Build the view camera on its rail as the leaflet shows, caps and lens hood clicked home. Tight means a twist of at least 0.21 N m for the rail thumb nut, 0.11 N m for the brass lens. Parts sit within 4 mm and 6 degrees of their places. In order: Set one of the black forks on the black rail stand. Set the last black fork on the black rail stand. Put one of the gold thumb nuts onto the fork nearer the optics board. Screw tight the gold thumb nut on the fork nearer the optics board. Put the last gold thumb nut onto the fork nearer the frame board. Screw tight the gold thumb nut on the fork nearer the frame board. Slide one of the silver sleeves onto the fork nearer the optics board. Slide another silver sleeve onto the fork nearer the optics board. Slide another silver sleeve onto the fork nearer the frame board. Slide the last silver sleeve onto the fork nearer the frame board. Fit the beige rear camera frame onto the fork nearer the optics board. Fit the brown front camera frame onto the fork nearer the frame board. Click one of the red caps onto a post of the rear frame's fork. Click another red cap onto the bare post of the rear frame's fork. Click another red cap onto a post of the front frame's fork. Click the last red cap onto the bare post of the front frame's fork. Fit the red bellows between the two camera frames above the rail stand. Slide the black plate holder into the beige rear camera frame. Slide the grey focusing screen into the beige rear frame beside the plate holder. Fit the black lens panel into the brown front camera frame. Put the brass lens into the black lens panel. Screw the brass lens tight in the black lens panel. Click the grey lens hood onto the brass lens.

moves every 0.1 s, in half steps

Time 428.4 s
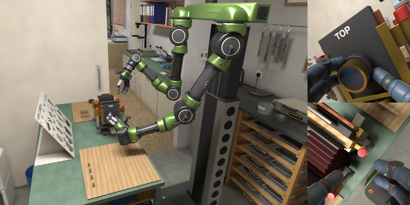C522 R450623599476597491545520587042t500470645i512529646m488529647e541623607 L442650557441475577551562559035t500527645i512474646m488474646e543614504

L495506496444496628500
L495504496444496628500
L495502496444494628500
L493500497444494628500i500514496m500511497
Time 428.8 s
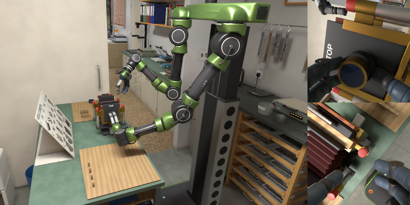C522 R450623599476597491545520587042t500470645i512529646m488529647e541623607 L441650556463465586489594533034t500525644i512472647m488476646e540612504

L496498498444494628500
L500496500444496628500i500518495m500507498
L506496502452496614500
L507500503461498592500t500489497i500521494m500505499
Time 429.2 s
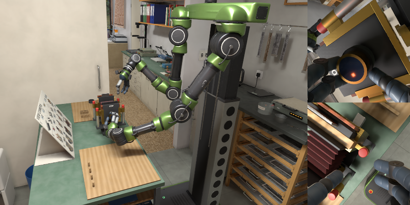C522 R450623599476597491545520587042t500470645i512529646m488529647e541623607 L439649555481472594433574508030t500522644i512470647m488481645e539611503

L511506505473498562500t500489496i500517495m500505498
hold
Lt500492497i500517496m500501500
L517518507t500494498i500516496
